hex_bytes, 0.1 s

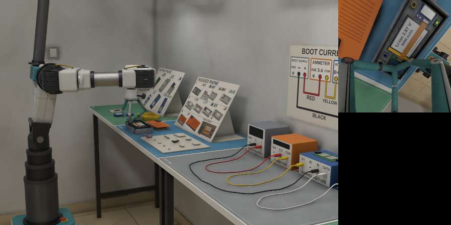R -198 507 2238, 0 100 0, -91 0 -41, 0, tips 0 -2 164, 4 4 164, -5 3 164. Base. Camera 518, 0 19 98, 100 0 0

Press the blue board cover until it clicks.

8007FE792800800800D628008008008008008008008008007FB800800
